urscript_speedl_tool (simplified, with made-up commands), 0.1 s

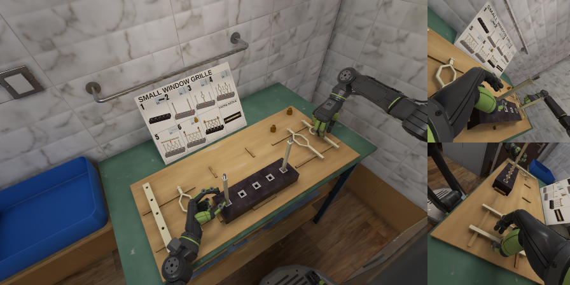R 397 680 624, 8 99 -15, -87 0 -49, 27, tips 15 26 124, 24 68 126, 6 67 125, -10 40 66, -21 39 60. L -42 606 315, 85 -2 52, 52 -2 -85, 26, tips 15 -26 124, 23 -68 125, 6 -67 126, -10 -40 66, -21 -39 60. Base. Camera 731, -7 74 66, 100 10 0

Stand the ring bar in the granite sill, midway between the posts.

right: speedl(in_tool([-0.008, -0.001, 0.046, 0.00, 0.00, 0.00]), a=5)
right: rq_move(188)
right: set_thumb([0.001, 0.027, -0.002])
right: set_index([-0.004, -0.024, 0.000])
right: set_middle([0.000, -0.020, 0.003])
right: set_ring([0.000, 0.000, 0.000])
right: set_little([0.000, 0.000, 0.000])
left: speedl(in_tool([-0.010, -0.010, -0.071, -0.36, -0.30, 0.30]), a=5)
left: rq_move(183)
left: set_thumb([0.000, 0.000, 0.000])
left: set_index([0.000, 0.000, 0.000])
left: set_middle([0.000, 0.000, 0.000])
left: set_ring([0.000, 0.000, 0.000])
left: set_little([0.000, 0.000, 0.000])
set_base([0.000, 0.000, 0.00])
